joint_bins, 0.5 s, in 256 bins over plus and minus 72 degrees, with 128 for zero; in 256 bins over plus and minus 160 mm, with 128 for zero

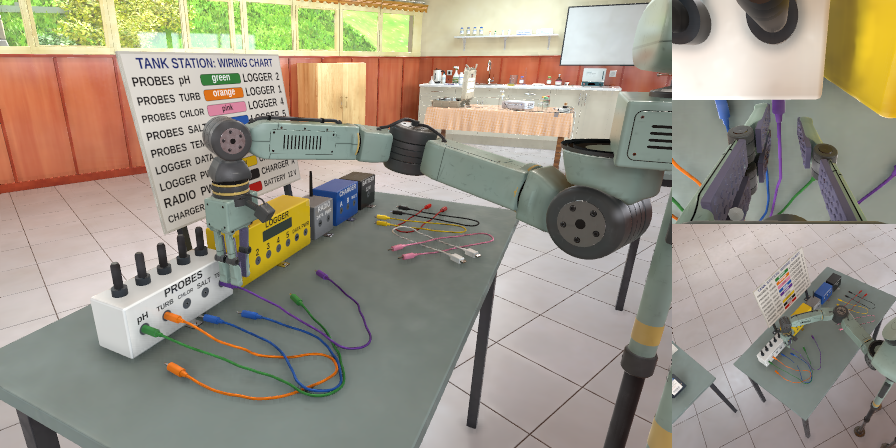R joints 25 99 -85 80 97 -96 57, 792 162 70, 1 0 -100, -1 -100 0, 25. Torso joints 618. Base. Camera 275 750 436, 44 -83 -34, -89 -47 0

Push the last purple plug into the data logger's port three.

161 130 134 159 134 127 156 119 127 128 128 128
